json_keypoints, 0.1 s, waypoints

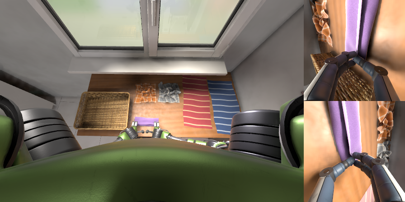R 258 -37 36, 71 0 -70, 70 -6 71, 0, tips 0 -8 144, 12 4 146, -12 4 147. L 262 142 36, 71 0 -71, -71 6 -71, 0, tips 0 7 145, 12 -3 146, -12 -2 146. Base. Head 0 69. Camera 87 0 1027, 36 0 -93, 0 -100 0
{"right": {"points": [172.0, -36.4, 120.3, 250.6, -36.0, 29.1, 264.6, -37.1, 43.3], "thumb": [0.0, -8.4, 143.7], "index": [11.5, 4.1, 146.1], "middle": [-11.5, 3.8, 146.7]}, "left": {"points": [177.3, 142.4, 120.9, 255.2, 142.8, 29.0, 269.3, 141.6, 43.2], "thumb": [0.0, 6.9, 144.5], "index": [11.5, -3.1, 146.3], "middle": [-11.5, -2.3, 146.0]}, "base": [0.0, 0.0, 0.000], "head": [-0.001, 1.200]}

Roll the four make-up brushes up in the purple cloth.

{"right": {"points": [171.1, -36.8, 118.6, 247.8, -36.5, 25.8, 262.1, -37.5, 39.8], "thumb": [0.0, 9.9, 134.3], "index": [11.5, -11.4, 138.1], "middle": [-11.5, -13.4, 138.0]}, "left": {"points": [176.0, 142.6, 118.7, 252.3, 143.0, 25.5, 266.6, 141.8, 39.4], "thumb": [0.0, -13.3, 134.0], "index": [11.5, 13.7, 137.6], "middle": [-11.5, 13.1, 137.8]}, "base": [0.4, -0.2, 0.000], "head": [-0.010, 1.196]}
